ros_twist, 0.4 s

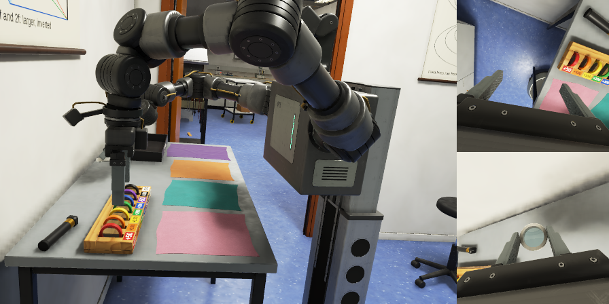R 673 -284 97, 63 22 -74, -5 -95 -32, 51. L 560 327 212, 0 0 -100, 0 -100 0, 110. Base. Camera 499 1008 464, -19 -95 -25, -98 18 9

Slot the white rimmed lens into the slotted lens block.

right_twist: {linear: {x: -0.036, y: 0.041, z: 0.023}, angular: {x: 0.52, y: 0.29, z: -0.27}}
right_gripper: {position: 0.046}
left_twist: {linear: {x: 0.000, y: 0.000, z: 0.000}, angular: {x: 0.00, y: 0.00, z: 0.00}}
left_gripper: {position: 0.110}
cmd_vel: {linear: {x: 0.000, y: 0.000}, angular: {z: 0.000}}
